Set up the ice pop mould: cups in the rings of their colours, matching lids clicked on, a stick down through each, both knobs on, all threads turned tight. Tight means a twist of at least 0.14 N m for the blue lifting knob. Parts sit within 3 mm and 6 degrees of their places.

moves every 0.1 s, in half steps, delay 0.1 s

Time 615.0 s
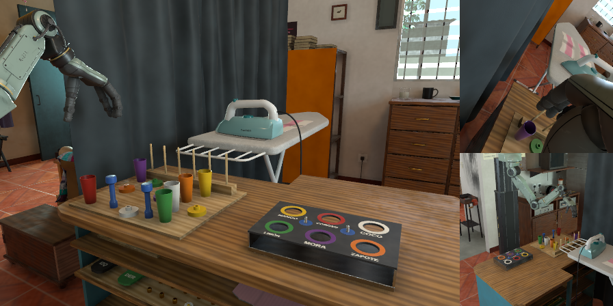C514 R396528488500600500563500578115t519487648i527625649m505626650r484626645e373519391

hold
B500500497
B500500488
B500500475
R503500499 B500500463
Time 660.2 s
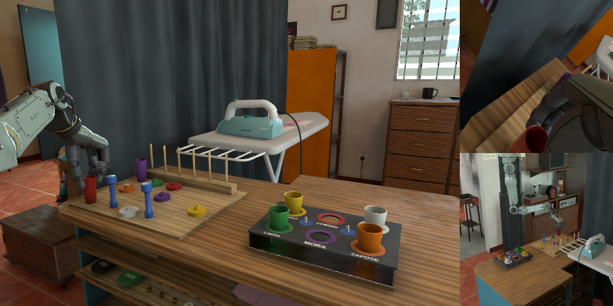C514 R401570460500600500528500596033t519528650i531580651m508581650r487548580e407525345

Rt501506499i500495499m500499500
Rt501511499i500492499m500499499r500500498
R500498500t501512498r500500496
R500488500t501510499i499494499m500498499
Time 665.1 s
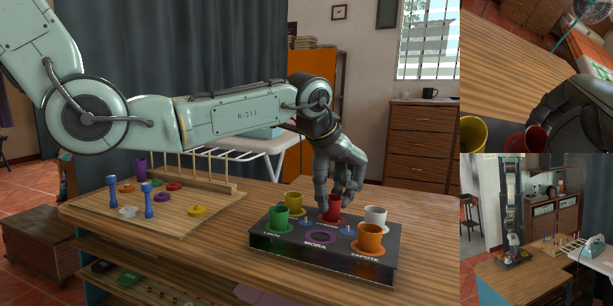C514 R554568409500600500582500557032t519528649i532579651m508580650r486550570e452514356

R500506500
hold
hold
R500500500t501504499i499497499m500499499
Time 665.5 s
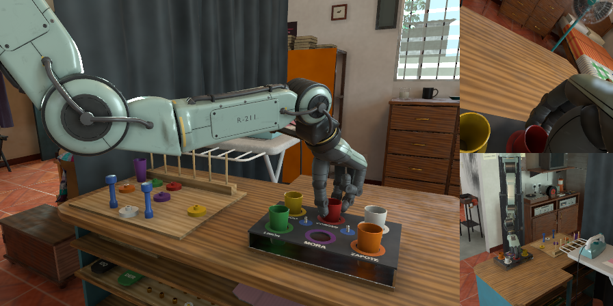C514 R554570409500600501582500557032t519528649i532579651m508579650r486550570e452514356

Rt501500500i500499500m500499500
R500498500t500499500i500501500m500501500
R500494500
R500486500t500499500i500501500m500502500
R500470500500498500500i500501500m500502500
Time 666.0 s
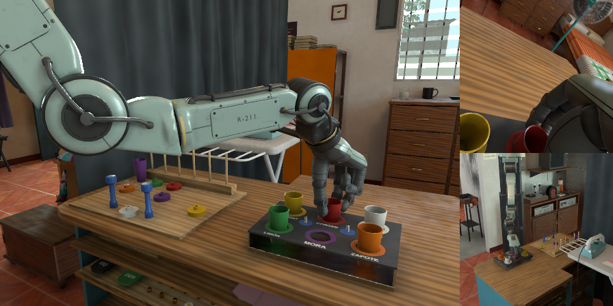C514 R554569409500600500582500557035t519526649i532580651m508580650r486550570e452514356

R501444498499494502500t500495500i500505500m500505500
R500420500501492503500t500494499i499509499m500508500r500499504
R492406506503490503500t500493499i499511499m500510500r500499506
R480406517503486505500t500492500i499511500m500510500r500499507
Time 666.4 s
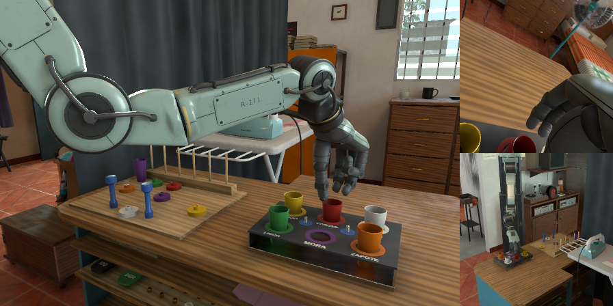C514 R554558409499600501580500560044t519522649i531585650m508586650r486550571e454513356

R455432536502484507500t501496500i500507500r501499505
R430462555502484507500
R408486569502484507500r500500502
R399496577504484508500r500500501
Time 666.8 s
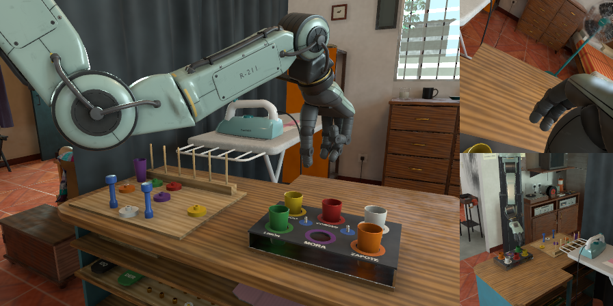C514 R545543416496600502573501568060t519516649i531596650m508595650r487548579e453513358

R397500578504484508500
R397502578504484508500
R397502578504484508500
R399500579504484506500
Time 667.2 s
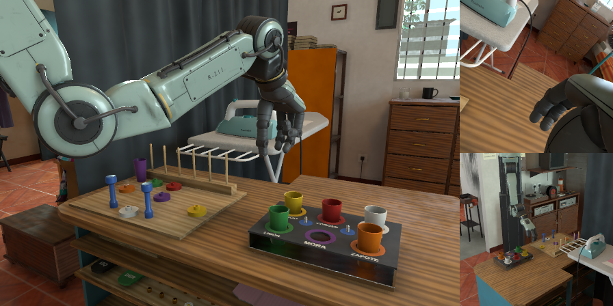C514 R522542433491600504564503577060t520516649i531596650m508595650r487548580e444516362

R398500576503484505500
R398500576502484507500
R399500579504484508500
R399500579504484506500
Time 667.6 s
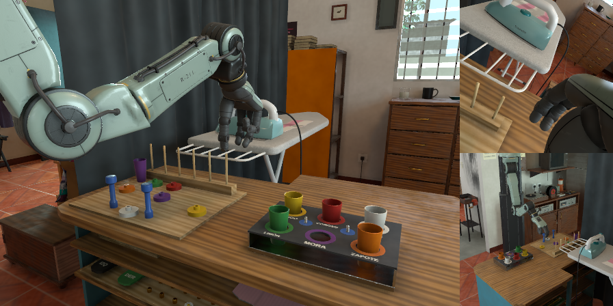C514 R499542450487599504554504584060t520516649i531596650m508595650r487548580e436518365

R399500577504484506500
R398500576504484508500
R398500576504484508500
R399500577504484506500
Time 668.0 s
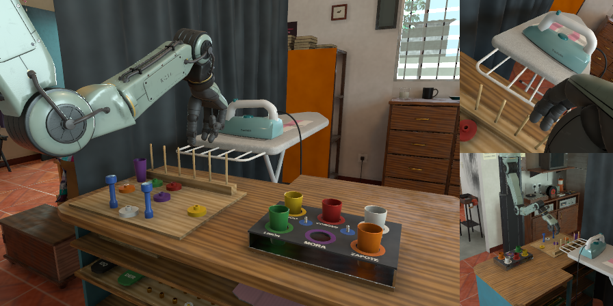C514 R476542467482598504543504590060t520516649i531596650m508595650r487548580e431518371

R401500579504486506500
R399500579504486506500
R399500579504484506500
R399498577504484506500
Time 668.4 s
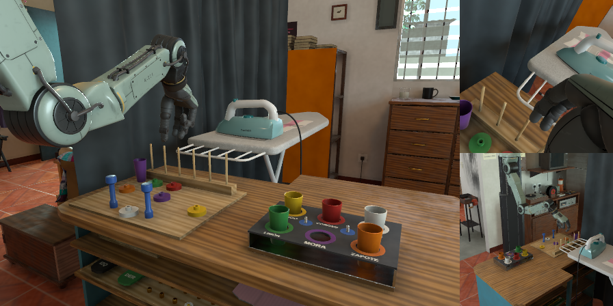C514 R454543484478597504532503595060t520516649i531596650m508595650r487548580e426516378

R405498572504486506500
R413504568504486506500
R429526557504486506500
R449552542504486506500
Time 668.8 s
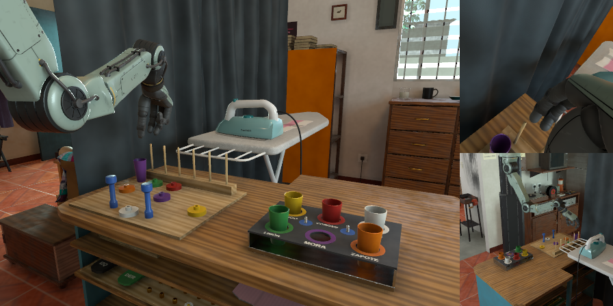C514 R432543500474597503521503598060t520516649i531596650m508596650r487548580e422511388

R474572521504488506500
R494576506504490506500
R504562501505494504500
R506538500504498501500
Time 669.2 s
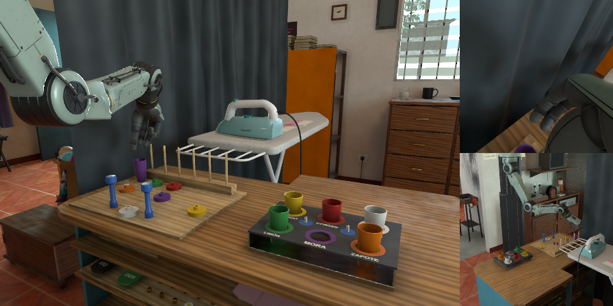C514 R424557506470595502511502599060t520516649i531596650m508596650r487548580e421510391

R504518499
hold
R501500498500500500500
hold
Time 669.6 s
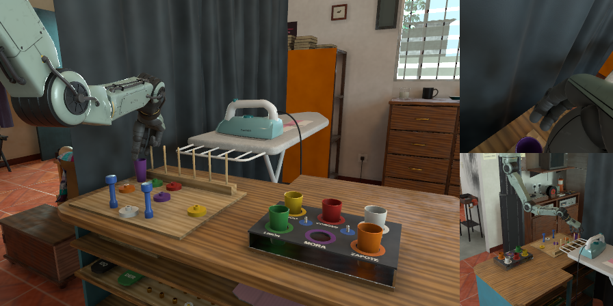C514 R425562506469595503510500600060t520516649i531596650m508596650r487548580e422510391

R502502501t500502500i500498500m500498500
R502508501t500505500i500495500m500495500
R501516498i500495500m500495500
R501526498t500505500i500495500m500495500
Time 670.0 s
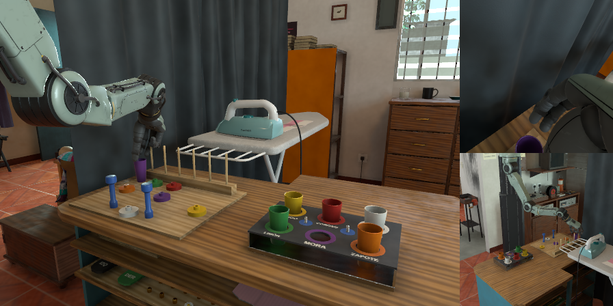C514 R425563506469595503510500600054t520519649i531593650m508592650r487548580e422510391

R500532500t499504500i500495500m500495500
R500528500t499504500i500495500m500495500
R500520500t500504500i500495500m500495500
Rt500504500i500495500m500495500
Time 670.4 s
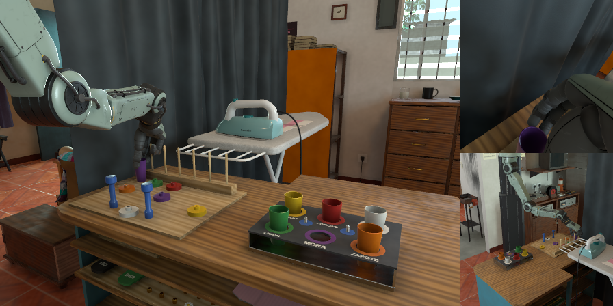C514 R425570506469595503510500600043t519524649i531587650m508586650r487548580e422510391

R501502498t500504500i500495500m500495500
Rt500505500i500495500m500495500
Rt500505500i500495500m500495500
Rt500503499i500499499m500499499
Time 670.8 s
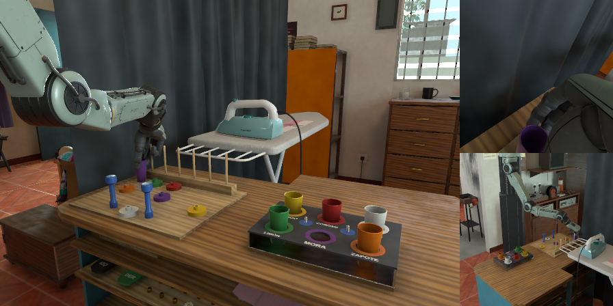C514 R425570506469595503510500600035t519527649i531581650m508581650r487548580e422510391

Rt500507498i499498499m500498498r500500498
Rt501511498i499496499m500496498r500500496
hold
R500498500r500500496
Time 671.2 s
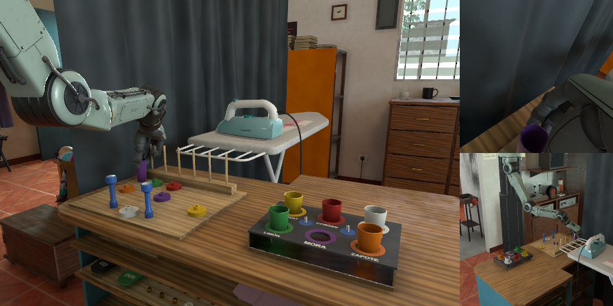C514 R425570506469595503510500600033t519529649i531581650m508581650r487548577e422510391

R500486500t501507499r500500497
R500470500r500500497
R498444499500504500500t501506499i500496499m500496499r500501497
R501420498500506500500m500497499r500501497
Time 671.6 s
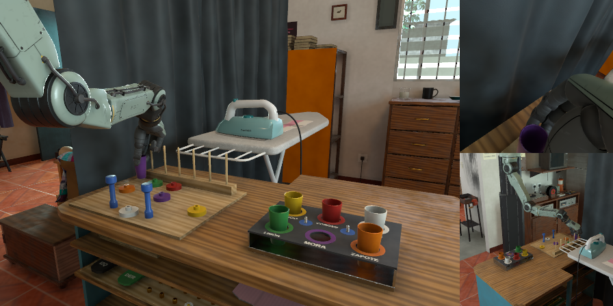C514 R425566506469595503510500599033t519529649i531581650m508581650r487548573e422510391

R509406490500508500500t501506499
R522406478500510500500i499497499r500501498
R546432454498512499500t500505499
R568464432497510501500r500501500
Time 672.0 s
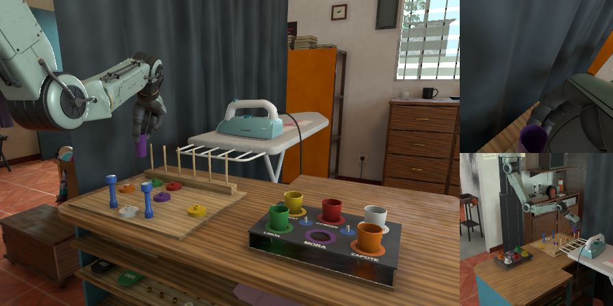C514 R428546503470595506518499598033t520528649i531581650m508581650r487550570e422512388

R584488416499510502500
R592498410500510500500i500498500
R593502408497510501500t501506499
R593502406497510501500
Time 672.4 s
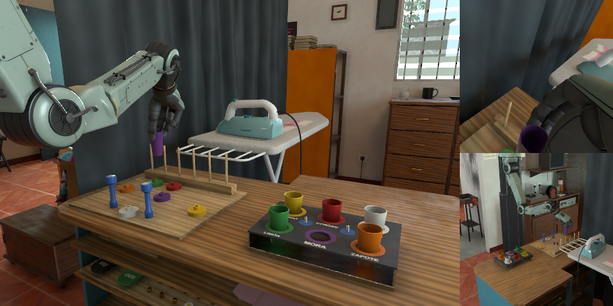C514 R447543484470595509526499597034t519528649i531581650m508581650r487551570e425517377

R593502406498510499500
R593502406498510499500
R593502406498510499500
R593502406498512499500
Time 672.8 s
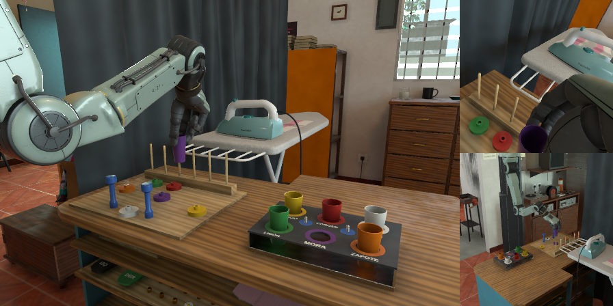C514 R467543464471595511533499594034t520528649i531581650m508581650r487551570e428520366

R593502406498512499500
R593502406498510499500
R595502407498510499500
R595502407498510499500
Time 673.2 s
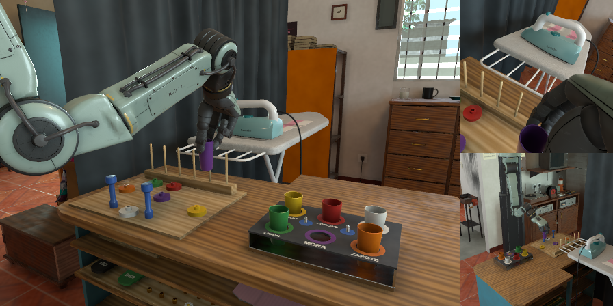C514 R487543444472595513541500591034t520528649i531581650m508581650r487551570e431521358

R595500409498510499500
R595500407498512499500
R593500406500512500500
R593502408500510500500
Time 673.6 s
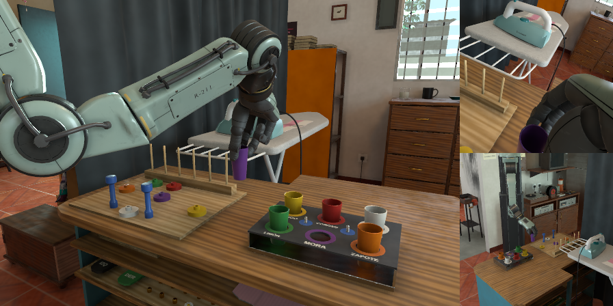C514 R508543424473595516549500587034t520528649i531581650m508581650r487551570e438520354

R593502408498510499500
R593500408498512499500
R590500411498512499500
R584502416498510499500
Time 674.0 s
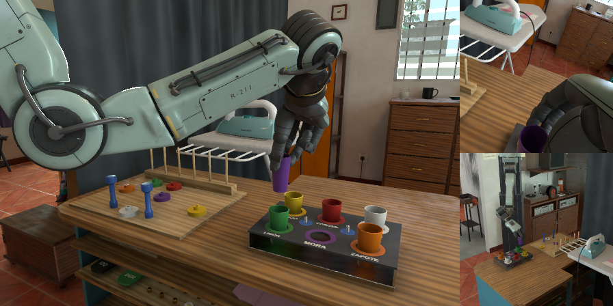C514 R529543403474595518556500583034t520528649i531581650m508581650r487551570e449516349

R571510429498510499500
R556522444498510499500
R531546468499508497500
R512564489499506497500
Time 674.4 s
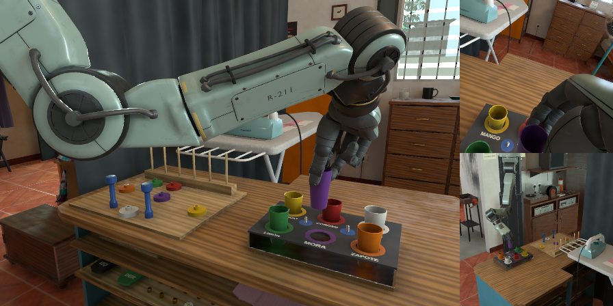C514 R543547389475595520562500579034t520528649i531581650m508581650r487551570e458512344

R501556498
R498536499499504497500
R498518499
R499506502500500500500
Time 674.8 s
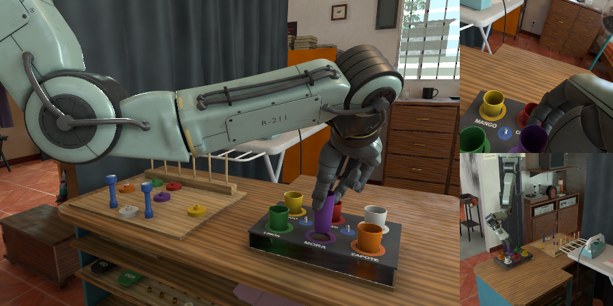C514 R544558388476595520564500577034t520528649i531581650m508581650r487551570e457513343

hold
hold
R498508499
R497520501
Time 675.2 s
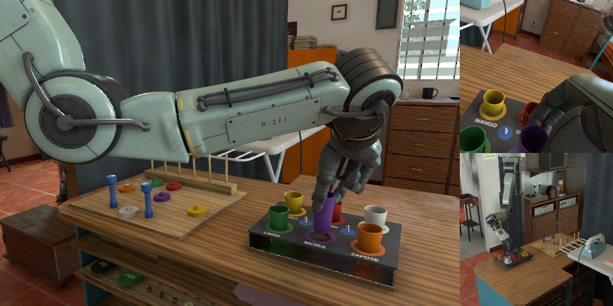C514 R544558389476595520564500577034t520528649i531581650m508581650r487551570e457513343

R497534501i499497499m500498500r500500501
R500542500
R500538500
R500530500
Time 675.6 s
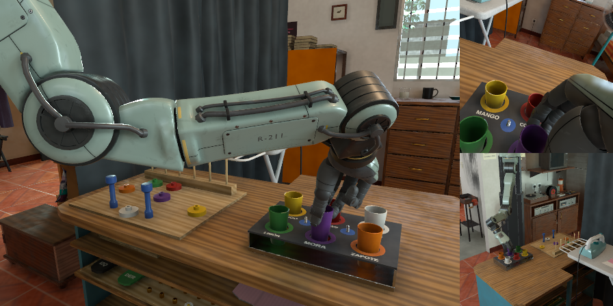C514 R543566389476595520564500577034t520528649i530581650m508581650r487551571e456513343

R500520500
R500512500
R500506500
hold
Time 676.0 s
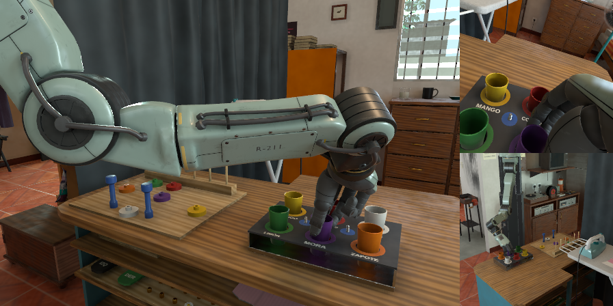C514 R543570389476595520564500577034t520528649i530581650m508581650r487551571e456513343

hold
R500500500t500503500i500499500m500499500
Rt499500500i500499500m500499500
R500498500t500499500i500501500m500501500
R500496500
R500490500t500499500i500502500m500502500
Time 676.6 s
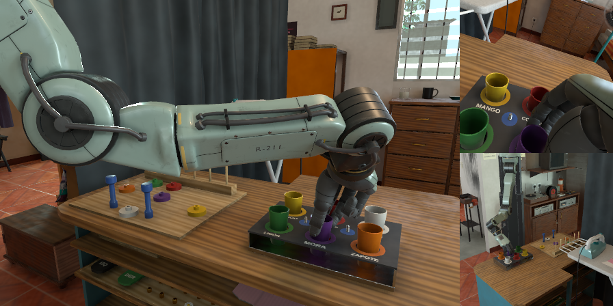C514 R543570389476595520564500577036t519527649i531582650m508581650r487551571e456513343

R500478500m500502500
R500464500t500495500i500505500m500505500
R500454500t500493500i500508500m500509500r500499504
R500460500t500490500i500511500m500511500r500499506
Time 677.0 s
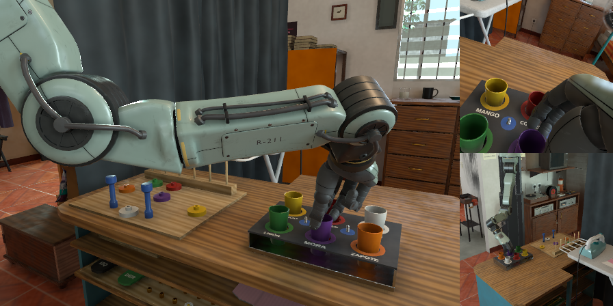C514 R543565389476595520564500577040t519525649i531585650m508584650r487551571e456513343

R500474500t500494500r500499506
R500488500r500499504
Rr500499503
Rm500501499
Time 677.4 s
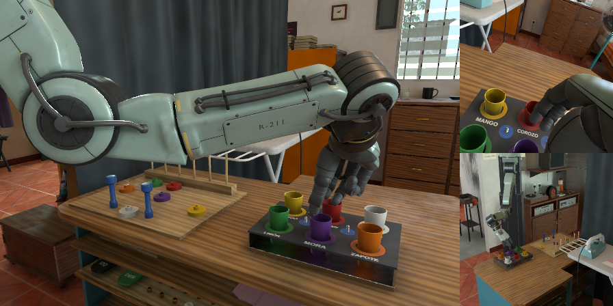C514 R543559389476595520564500577059t519517649i531595650m508595650r487549578e456513343

hold
hold
Rt500497500i499505501m499495498
Rt500488501i496514502m498479487
Rt501480500i493522500m498464466
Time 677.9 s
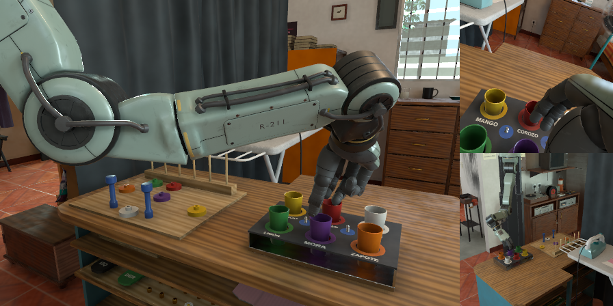C514 R543559389476595520564500577061t519515649i530598651m508592648r487548579e456513343

Rt500477499i492519499m500464451
Rt500482498i493515497m501482459
Rt500490498i497508498m501494480
Ri498504499m501498492
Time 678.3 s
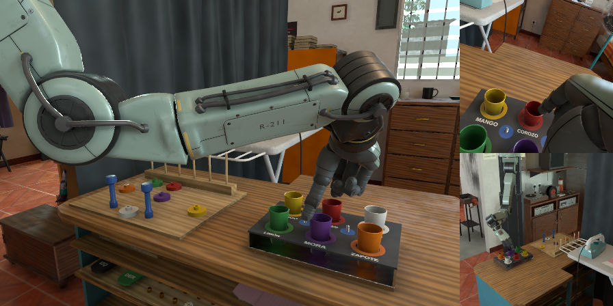C514 R543559389476595520564500577080t519489648i521623649m507554596r487548579e456513343

Rm500499495
R499498502t500505501i499498500
R494492504t500509501i499496501
R486490510499502497500t500511501i499494501
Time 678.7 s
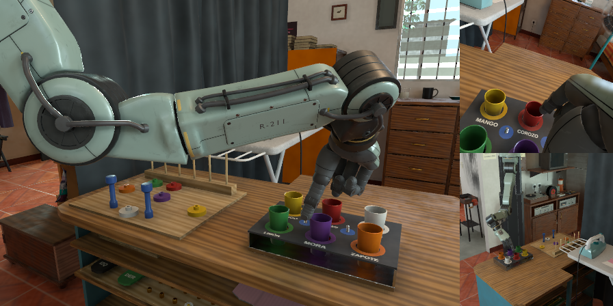C514 R543558389476595520564500577077t519490648i520621650m508553590r487548579e456513343

R469498524497502497500t500511500i500494500
R447510540496502494500t500511500i500493499
R427518558494502492500t500511500
R410524572492504491500t500509497
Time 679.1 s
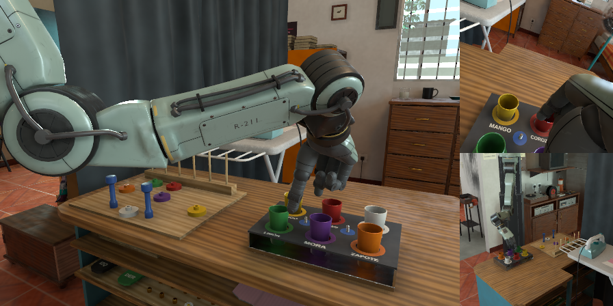C514 R535559395480596518565500576057t520505649i520609652m508553590r487548579e448517345

R401528577493504489500t500510491i500498499
R399528579493504489500t502511484i500494500
R399528577493504489500t502508486i500490496
R403526574493502489500t501505489i500489490
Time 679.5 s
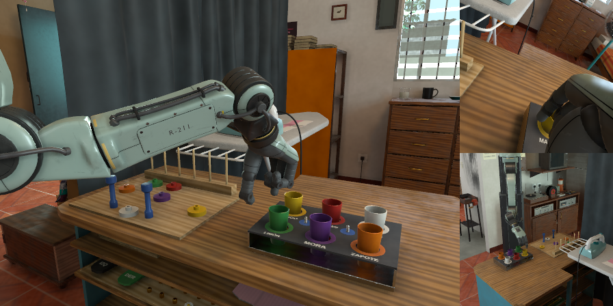C514 R513565412488599512568499574040t521519637i520605650m508553590r487548579e428523347

R408526571495502490500t501506495i501490485
R410526570494504492500t500508497i502491485
R413524568494504492500i502491491
R415522567494502492500t500500499i501495495
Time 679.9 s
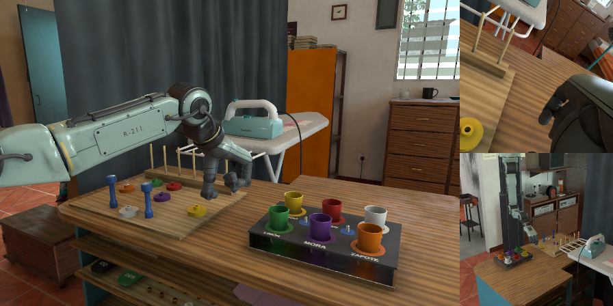C514 R493571428496600506570498572025t522527629i521590633m508553590r487548579e414525344

R428522554496502492500i500498499
R447518540497502495500i500497500
R469516524499500497500t500502500
R489520509t500501500i500499499m500500499
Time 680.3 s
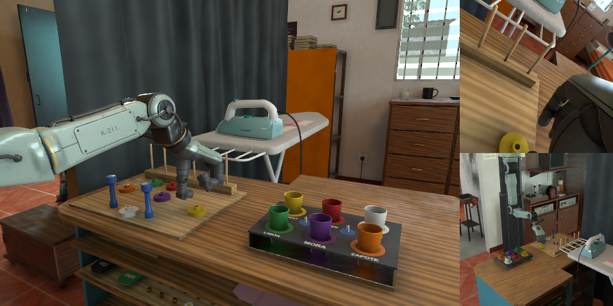C514 R479575438502600503571497571024t522526628i522585631m508553590r487548579e410525342

R497518501500500500500t501504499i501497498m500500497r500500498
R500508500t500502500i500499500m500499500r500500501
Rt500501500i500498500r499500500
Rt500502500i500497500m500500498r500500498
Rt500499500i500500501m500501500r500500501
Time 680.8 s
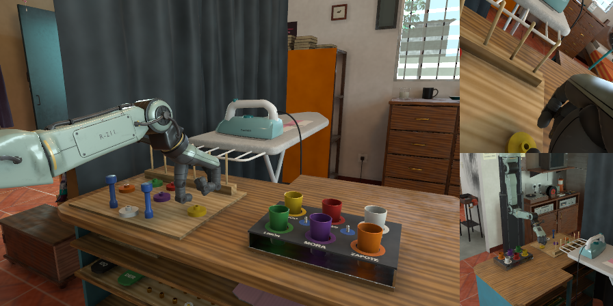C514 R479578439502600502571497571019t522530628i523582630m508552589r487548580e410525342

R501504498t500502501i500498501r500500501
R501510498t500504501i501496501m500500502
R500516500t500504500i501495500
R500524500t500504500i501494500
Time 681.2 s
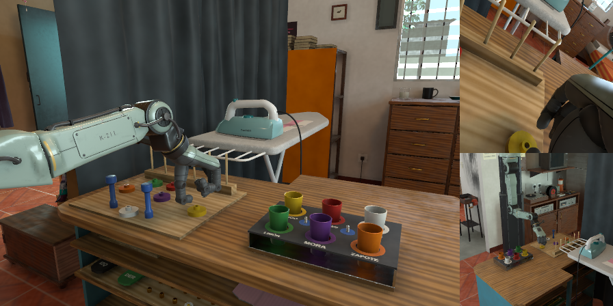C514 R479579439502600502571497571016t522531629i523580631m508553589r486548580e410525342

R500524500t500503500i500494500
R501518498i500495500
R500510500t500503500i501494500
Rt500503500i501494500
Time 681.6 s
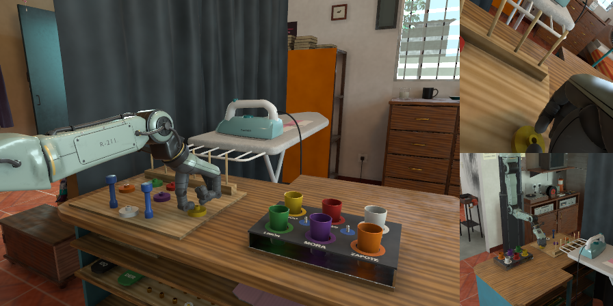C514 R479583439502600502571497571008t522536629i524573631m508552589r486548580e410525342

R500500500t500503500i501494500
Rt500500499i500499499
Rt500501498i500498498m500500499r500500499
Rt500503498i500497498m500500496r500500497
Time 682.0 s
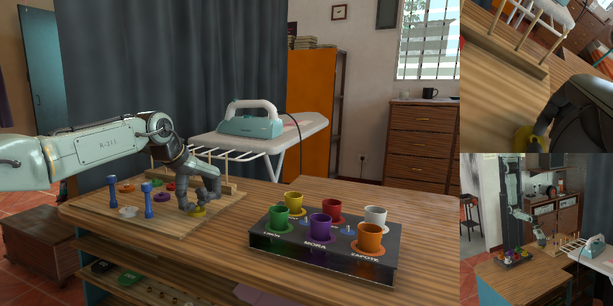C514 R479584439502600502571497571004t522538629i525568632m508552589r486548580e410525342

Rr500500496
Rt500504499i500496499m500500496
Ri501496499m500500496r500500497
R500494500m500500496r500500497
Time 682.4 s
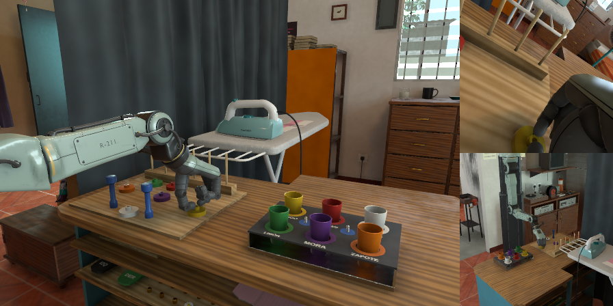C514 R479584439502600502571497571003t522538628i525567630m508553585r486548576e410525342

R500482500m500500496r500500497
R504464499t501506498i500495498m500500497r500501497
R509450497m500500497r500501497
R528452490500502500500i501495498m500501497r500501497
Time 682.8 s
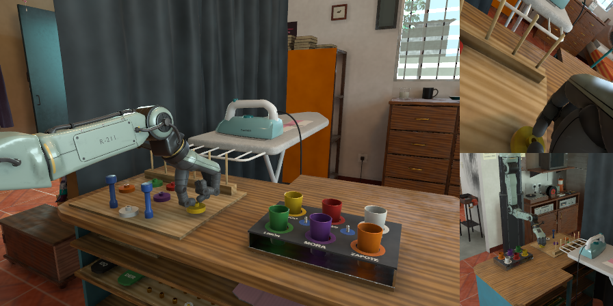C514 R479580439502600503571497571002t522538629i525566631m508553580r486549572e410525342

R554464482t501505498r500501497
R580470473i501496498r500502498
R601466467500502500500t501504499m500500501r500501500
R613462463r500500501
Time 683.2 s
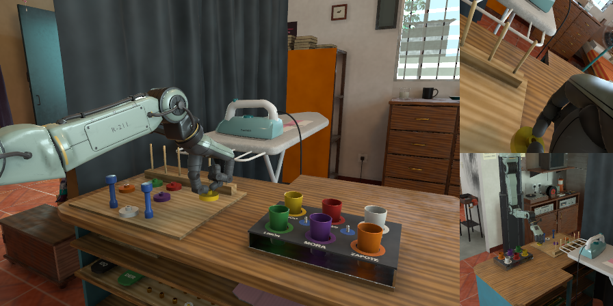C514 R490571435502600503571496570002t522538629i525566631m508554577r486551569e413525345

R616460460498504499500t501505498
R614460459i501495497m500500499
R611460462t501506497m500500498r500501499
R602464466501502498500r500501498
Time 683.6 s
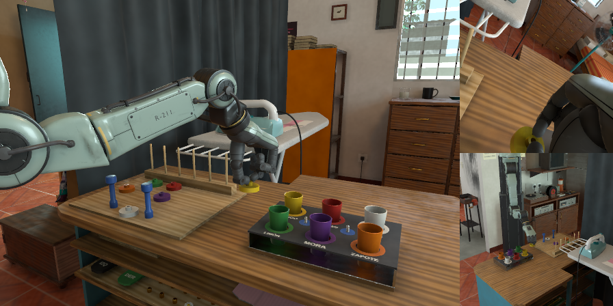C514 R515562426502600502573497569002t522539629i525566631m508554578r486551570e426523352

R585470471501504498500
R559490479t501505498
R538512487
R519528494
